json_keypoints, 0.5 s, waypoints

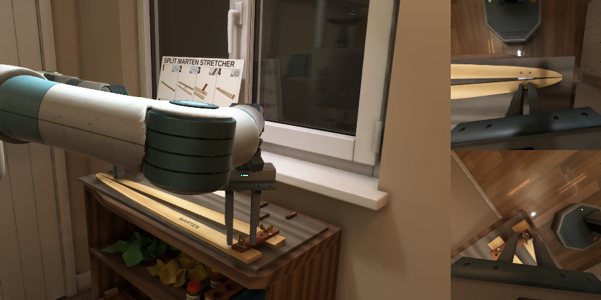R 462 -487 53, 0 0 -100, -75 66 0, 39. L 517 112 41, 0 0 -100, -12 99 0, 12. Base. Camera -118 -1000 453, 69 68 -25, 70 -71 1
{"right": {"points": [462.1, -487.7, 172.5, 483.9, -506.9, 52.4, 439.8, -467.9, 52.6]}, "left": {"points": [516.9, 112.3, 160.9, 515.1, 128.2, 40.9, 518.9, 96.5, 40.9]}, "base": [0.0, 0.0, 0.000]}

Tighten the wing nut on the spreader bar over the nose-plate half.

{"right": {"points": [461.0, -487.9, 172.5, 490.6, -481.9, 52.7, 432.9, -493.4, 52.3]}, "left": {"points": [516.6, 111.6, 161.4, 515.3, 122.1, 41.4, 517.7, 102.2, 41.3]}, "base": [0.2, 0.1, -0.001]}
